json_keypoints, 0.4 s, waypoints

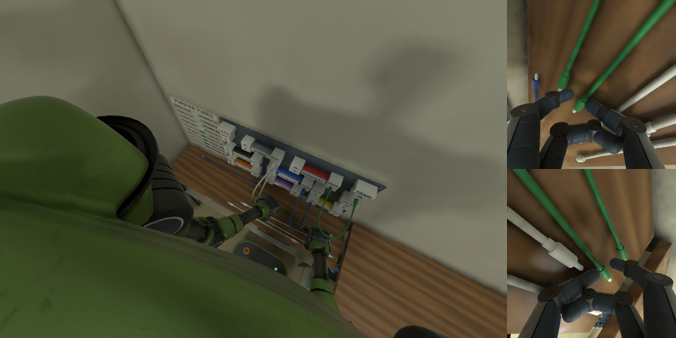R 370 -235 768, 42 -43 -80, 69 -43 59, 0, tips 0 3 140, 12 34 147, -12 -21 98. L 384 150 770, 38 41 -83, -75 -39 -54, 0, tips 0 0 141, 12 -33 146, -12 21 98. Base. Camera 90 32 1795, 43 24 -87, 49 -87 0
{"right": {"points": [320.3, -183.1, 864.0, 363.5, -230.8, 762.2, 377.2, -239.3, 774.0], "thumb": [0.0, 2.6, 139.5], "index": [11.5, 34.4, 146.7], "middle": [-11.5, -20.8, 98.2]}, "left": {"points": [338.6, 100.7, 869.7, 376.8, 146.4, 765.1, 391.8, 154.1, 775.8], "thumb": [0.0, -0.4, 140.7], "index": [11.5, -33.1, 146.4], "middle": [-11.5, 21.0, 98.0]}, "base": [0.0, 0.0, 0.000]}

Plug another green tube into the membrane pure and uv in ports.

{"right": {"points": [320.1, -183.6, 861.0, 363.3, -230.9, 759.1, 377.0, -239.4, 770.8], "thumb": [0.0, 4.3, 138.8], "index": [11.5, 34.3, 146.8], "middle": [-11.5, -21.8, 97.6]}, "left": {"points": [338.8, 100.3, 866.8, 376.2, 145.7, 761.8, 391.4, 153.3, 772.4], "index": [11.5, -33.2, 146.5], "middle": [-11.5, 21.6, 97.7]}, "base": [0.1, 0.0, 0.000]}
